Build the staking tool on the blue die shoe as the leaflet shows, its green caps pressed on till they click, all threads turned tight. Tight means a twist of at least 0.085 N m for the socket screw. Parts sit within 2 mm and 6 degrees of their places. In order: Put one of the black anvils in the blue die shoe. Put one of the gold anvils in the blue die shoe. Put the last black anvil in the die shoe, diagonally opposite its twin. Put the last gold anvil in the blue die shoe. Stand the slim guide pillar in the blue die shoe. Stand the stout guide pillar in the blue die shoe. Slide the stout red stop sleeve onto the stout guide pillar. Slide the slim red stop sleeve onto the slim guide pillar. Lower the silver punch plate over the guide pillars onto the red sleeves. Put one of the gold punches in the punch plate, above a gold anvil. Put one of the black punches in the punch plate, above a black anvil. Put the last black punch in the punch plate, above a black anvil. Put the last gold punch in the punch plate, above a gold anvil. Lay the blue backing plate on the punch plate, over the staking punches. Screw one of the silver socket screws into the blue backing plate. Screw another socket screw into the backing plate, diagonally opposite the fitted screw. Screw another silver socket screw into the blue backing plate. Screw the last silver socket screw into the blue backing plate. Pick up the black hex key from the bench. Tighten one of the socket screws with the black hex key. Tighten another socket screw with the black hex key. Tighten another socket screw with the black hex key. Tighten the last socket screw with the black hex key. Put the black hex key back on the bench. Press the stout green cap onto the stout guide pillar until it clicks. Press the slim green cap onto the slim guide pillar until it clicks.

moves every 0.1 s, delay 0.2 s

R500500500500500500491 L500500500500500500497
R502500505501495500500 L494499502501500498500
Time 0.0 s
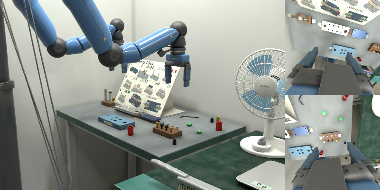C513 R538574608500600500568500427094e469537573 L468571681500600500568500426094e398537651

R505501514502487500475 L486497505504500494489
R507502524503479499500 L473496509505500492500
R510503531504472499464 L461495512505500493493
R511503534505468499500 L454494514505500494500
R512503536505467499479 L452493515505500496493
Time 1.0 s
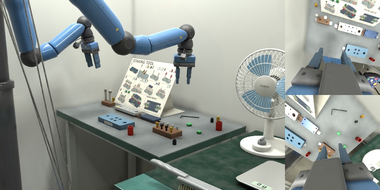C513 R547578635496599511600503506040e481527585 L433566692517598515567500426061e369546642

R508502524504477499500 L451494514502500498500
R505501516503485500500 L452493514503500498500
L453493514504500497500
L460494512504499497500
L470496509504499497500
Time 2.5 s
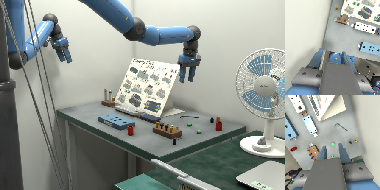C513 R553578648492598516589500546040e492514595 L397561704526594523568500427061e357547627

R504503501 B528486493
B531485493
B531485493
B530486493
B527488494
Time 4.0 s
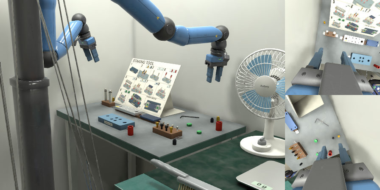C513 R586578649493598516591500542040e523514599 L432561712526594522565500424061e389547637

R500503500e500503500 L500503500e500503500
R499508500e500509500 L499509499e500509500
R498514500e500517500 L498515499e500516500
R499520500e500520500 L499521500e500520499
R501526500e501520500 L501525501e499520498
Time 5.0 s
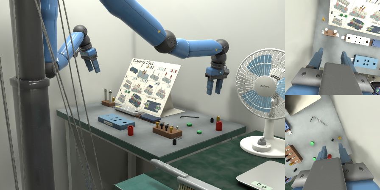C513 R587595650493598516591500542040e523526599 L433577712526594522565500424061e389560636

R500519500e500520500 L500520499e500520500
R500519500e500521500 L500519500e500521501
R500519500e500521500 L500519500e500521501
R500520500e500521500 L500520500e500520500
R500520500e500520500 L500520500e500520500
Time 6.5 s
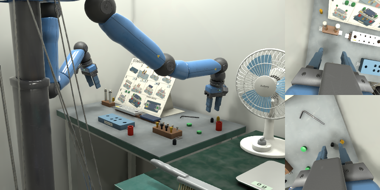C513 R586615649493598516591500542040e523550599 L433597712526594522565500424061e389584637

R499519499
R499519499
R499518499
R500515499
R500508500
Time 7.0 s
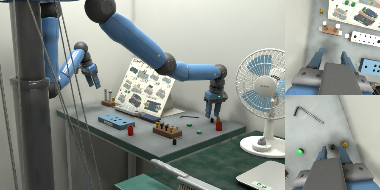C513 R586624649493598516591500542040e523550599 L433597712526594522565500424061e389584637

hold
R500500500
R500500500500500500460
hold
hold
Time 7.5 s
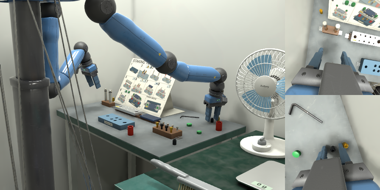C513 R586627649493598516591500542040e524548600 L433597712526594522565500424061e389584637

hold
hold
hold
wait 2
R498489500
R493479500
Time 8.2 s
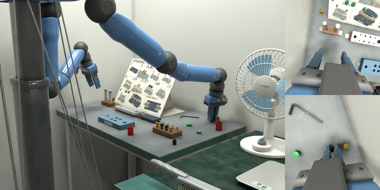C513 R586627649493598516591500542015e524548600 L433597712526594522565500424061e389584637

R479479500500499500500
R465484499500498500500
R454489499500497501500
R448493500500496501500
R445496500499496501500
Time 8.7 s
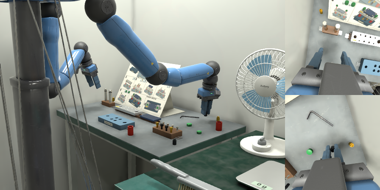C513 R578619649493598516590499543015e514560596 L433597712526594522565500424061e389584637

R444497500499496501500
R444497500500496501500
R445497500500497501500
R444496500500497501500
R444496500500496501500
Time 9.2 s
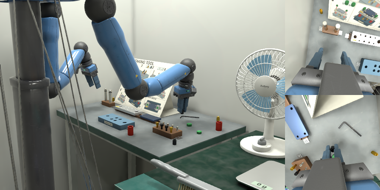C513 R548616649492599515587500550015e494574589 L433597712526594522565500424061e389584637

R445496500500496501500
R445497500500496501500
R444497500500496500500
R444496500500496500500
R445496500500497501500
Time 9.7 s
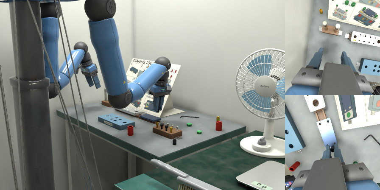C513 R515614649491599514583500556015e477581581 L433597712526594522565500424061e389584637

R445496500500497501500
R444496500500496501500
R444496500500496501500
R446500500500496501500
R450506500500497501500
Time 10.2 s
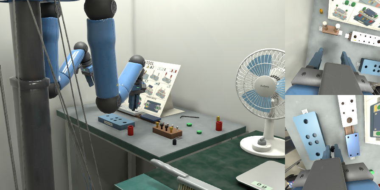C513 R485612649490599514579499561015e466583572 L433597712526594522565500424061e389584637

R464514500500498501500
R484521500
R496518500 L500500500
R500508500
hold
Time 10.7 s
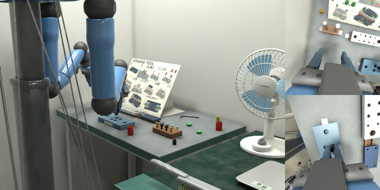C513 R467618649489599513577500564015e463584566 L433597712526594522565500424061e389584637

R500500500
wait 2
R500500500
R500502501499500502500
R500504501498500503500
R500504501
R499504500
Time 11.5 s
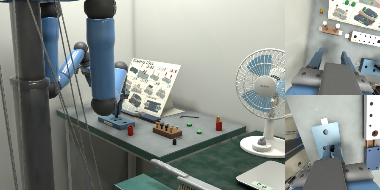C513 R467619649489598513577501564015e463584566 L433598712526594522565500424061e389584637

R499505500
R500505500
R500506500
R500505500
hold
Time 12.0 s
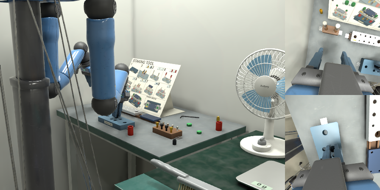C513 R467622649486598511577503564015e463584566 L433597712526594522565500424061e389584637

hold
R500500500
hold
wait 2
R500500500500500500510
R500500500500500500505
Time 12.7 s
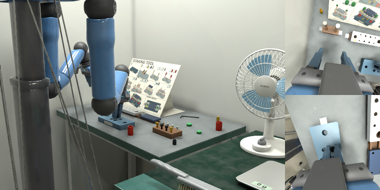C513 R467623649486598511577503564015e463584566 L433598712526594522565500424061e389584637

hold
hold
hold
hold
hold
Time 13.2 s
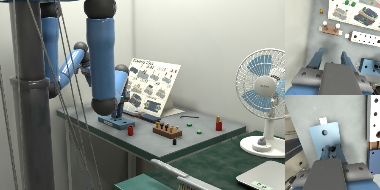C513 R467623649486598511577503564024e463584566 L432597712526594522565500424061e389584637

hold
R499492500
R500483500
R508476500500503500500
R518474501501506500504
R533483502501511500500
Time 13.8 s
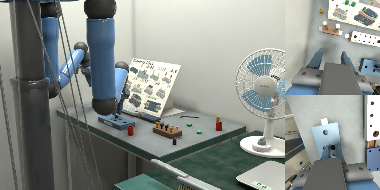C513 R467618649487598512577503564020e463584567 L433598712526594522565500424061e389584637

R547494503501516500507
R553499503502518499500
R554499503502519499503
R553499503501519499500
R553499503501519498503
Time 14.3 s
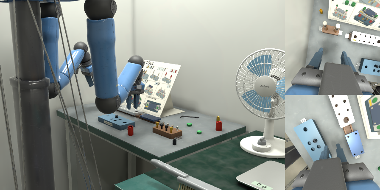C513 R486612651490598517589502545027e466583571 L433598712526594522565500424061e389584637

R553500503502519498500
R553499503502518499503
R554499503502518499500
R554499502502519499500
R553499502501519499500
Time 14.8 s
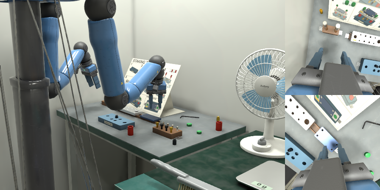C513 R515611652498597522599500511035e473582578 L432598712526594522565500424061e389584637

R553499503501518498505
R554499503502518498500
R553498502502519499500
R553498502502519499500
R553499502502518499500
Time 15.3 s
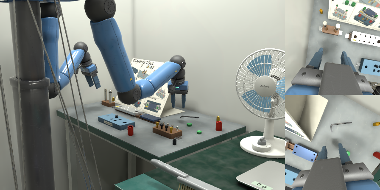C513 R548611653508597524596499472040e486578586 L433598712526594522565500424061e389584637

R553499502502518499500
R554498502502519498500
R554498502501519498500
R552499502501518499500
R547504502502516499500
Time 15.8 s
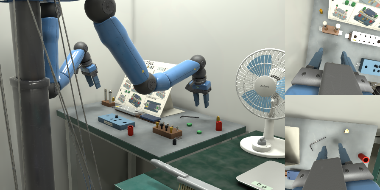C513 R577610654518596523581499441040e502569593 L433598712526594522565500424061e389584637

R539510501502514499500
R522517500501508499500
R507521501500503499500
R500515500
hold
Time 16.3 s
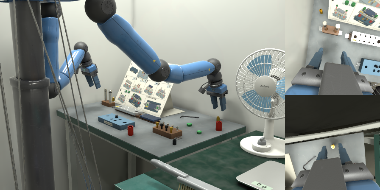C513 R597616655523595520565501424040e517556598 L433598712526594522565500424061e389584637

hold
hold
R498509500
R497517500
R497519500
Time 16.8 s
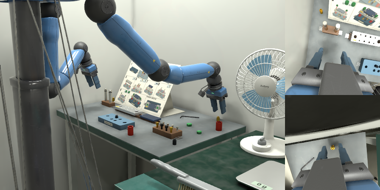C513 R597619655524595520564500423040e517556599 L433598712526594522565500424061e389584637

R499516500
R499509500
R500502500
hold
R500499500500500500461
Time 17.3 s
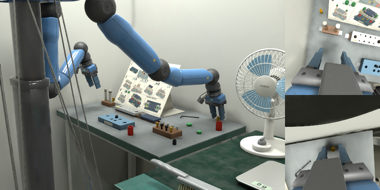C513 R596627655524595520564500424040e517556599 L433598712526594522565500424061e389584637

hold
hold
R500500500
hold
hold
hold
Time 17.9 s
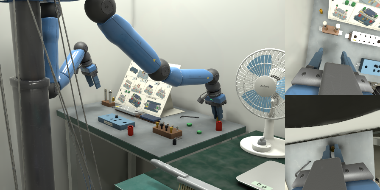C513 R596627655524595520564500424015e517556599 L433598712526594522565500424061e389584637

hold
R498490500
R493480499
R478478498
R462483496
R452489495
R448494495
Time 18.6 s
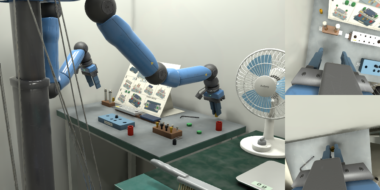C513 R592620654524595520564500423015e512561597 L433598712526594522565500424061e389584637

R448497495
R448498496
R448498496
R448497495
R447497495
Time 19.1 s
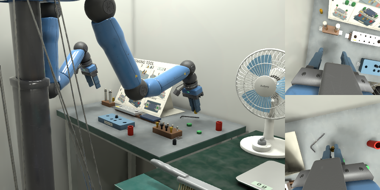C513 R567616652524595520564500423015e491575588 L432598712526594522565500424061e389584637

R447497495
R448497495
R448498495
R448498495
R448497495
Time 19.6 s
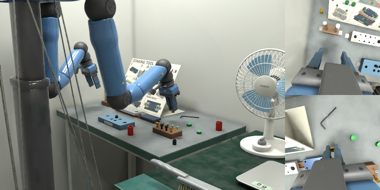C513 R535614649524595520564500423015e474582577 L433598712526594522565500424061e389584637

R447497496
R447497496
R448497495
R448497495
R448497496
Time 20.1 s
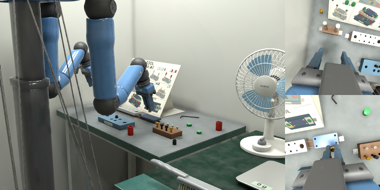C513 R507612647524595520564500423015e464584566 L433598712526594522565500424061e389584637

R448499495
R452504496
R459511497
R475518498
R491522499
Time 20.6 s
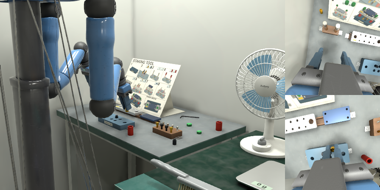C513 R479611644524595520564500423015e462584558 L433598712526594522565500424061e389584637

R499514500
hold
hold
hold
R500502500
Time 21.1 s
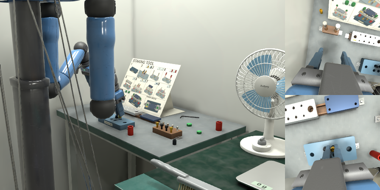C513 R473619644524595520564500423015e463584555 L433598712526594522565500424061e389584637

R500504500
R500504500501500500500
R500504500
R500505500
R500505499
R500506500
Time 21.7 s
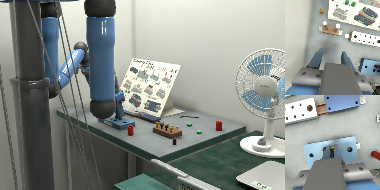C513 R473620644524595521564501424015e463584554 L433598712526594522565500424061e389584637

R500506500
R500503500
R500502500
hold
hold
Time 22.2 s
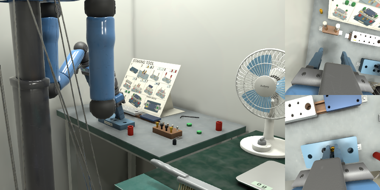C513 R473623644524595521564501424015e463584553 L433598712526594522565500424061e389584637

R500500500
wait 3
R500500500500500500510
R500500500500500500505
hold
hold
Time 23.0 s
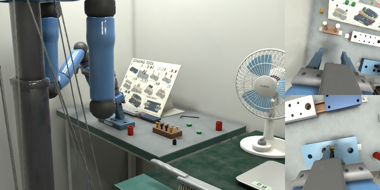C513 R473623644524595521564501424015e463584553 L432597712526594522565500424061e389584637

hold
hold
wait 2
R500499500 L500499500
R500494500e500494500 L500494500e500494500
R500487500e500487500 L500487500e500487500
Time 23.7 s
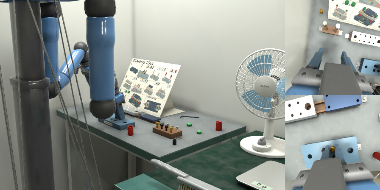C513 R473623644524595521564501424020e463584553 L433598712526594522565500424061e389584637

R500481500e500482500 L500481500e500481500
R500476500e500480501 L500476500e501480502
R500474500e500479501 L500474500e501480503
R500478500e500480501 L500478500e500480501
R500481500e500480500 L500481499e500480499
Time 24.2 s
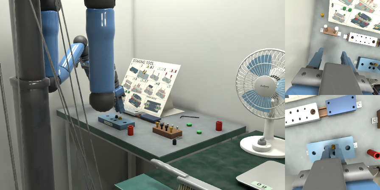C513 R473614644524595521564501424020e463576554 L433589712526594522565500424061e390576637

R500481500e500480500 L500481499e499480499
R500479500e500480500 L500480500e500480500
R500480500e500480500 L500481500e500480500
R500480500e500480500 L500480500e500480500
R500480500e500480500 L500480500e500480500
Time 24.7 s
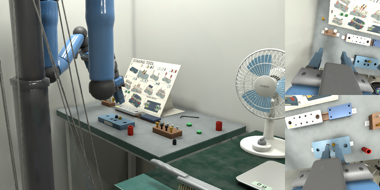C513 R473601644524595521564501424020e463565554 L433576712526594522565500424061e390565638

R500481500e500480499 L500481500e500480499
R500485500e500480498 L500485500e498480497
R500492500e500485498 L500491500e498485496
hold
hold
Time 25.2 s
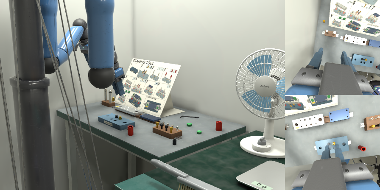C513 R473592644524595521564501424020e463554554 L433567712526594522565500424061e390554637

R500499500 L500499500
hold
hold
R506501492499500501503
R514504483499500501505
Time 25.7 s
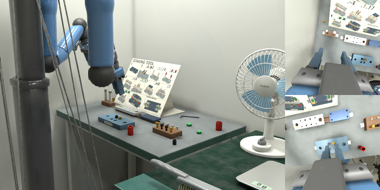C513 R473592644524595521564501424020e463553554 L433567712526594522565500424061e389553637

R523507474498500502500
R529508466497500503505
R532509462497500504500
R533510462497500504503
R533510462496500503500
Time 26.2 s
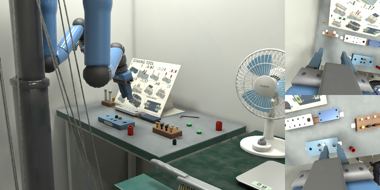C513 R484595631519597517565501424029e460551545 L433567712526594522565500424061e389553637

R533510462496500503504
R533510463496500503500
R533510463496500503504
R533510462496500503500
R534510462496500503500
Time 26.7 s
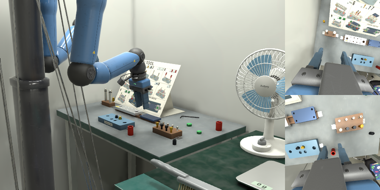C513 R502601610512599511565501424040e447549541 L433567712526594522565500424061e389553637

R534509462496500503500
R534509461496500503500
R534510462496500503500
R533511463496500503500
R531515465496500503500
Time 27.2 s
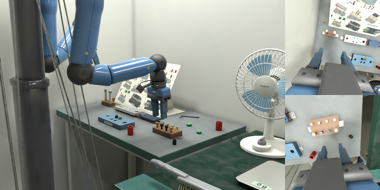C513 R520606589504600505565501424040e443551553 L433567712526594522565500424061e389553637

R527520470496500502500
R516522482497500501500
R505521494
R501513500 L499500500
hold
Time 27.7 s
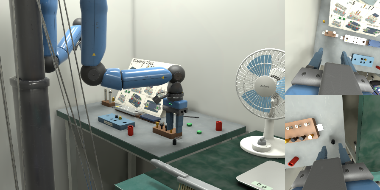C513 R533617574500600501565501424040e454553561 L433567712526594522565500424061e389553637

hold
hold
hold
R500508499500501500500
R500516498
R500519498
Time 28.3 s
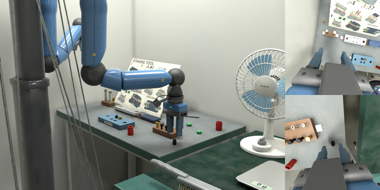C513 R533619575500600500565500424040e454553561 L433567712526594522565500424061e389553637

R500517499
R500510500
hold
hold
R500499500500500500460
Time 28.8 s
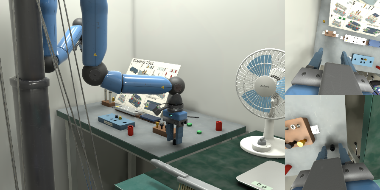C513 R533627574500600500564500423040e455553561 L433567712526594522565500424061e389553637

hold
hold
hold
hold
hold
hold
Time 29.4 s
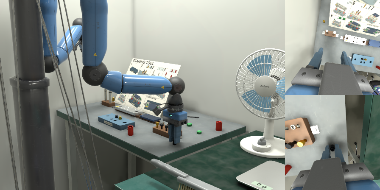C513 R533627574500600500564500423019e455553561 L433567712526594522565500424061e389553637

hold
R498489502
R495479505
R483478516
R471482527
R464488534
